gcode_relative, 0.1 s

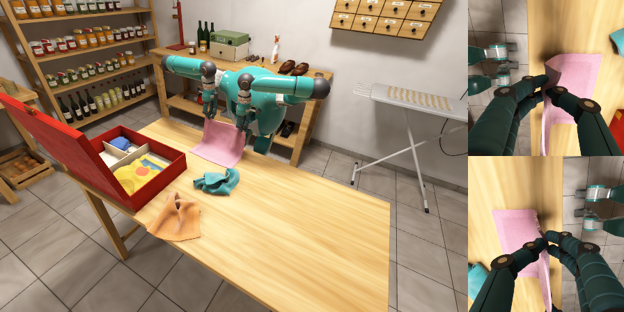R 432 -48 155, 0 0 -100, -100 0 0, 0, tips 0 -8 147, 12 7 147, -12 9 148. L 431 142 143, -1 0 -100, 100 1 -1, 0, tips 0 5 145, 12 -4 147, -12 -3 147. Base. Camera 1251 550 714, -68 -37 -63, -51 86 5

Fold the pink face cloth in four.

T1 G91 G1 X-1.9 Y-0.3 Z-2.1 A0.0 B0.0 C0.0 S0.3
T2 G91 G1 X-1.7 Y-0.3 Z-2.4
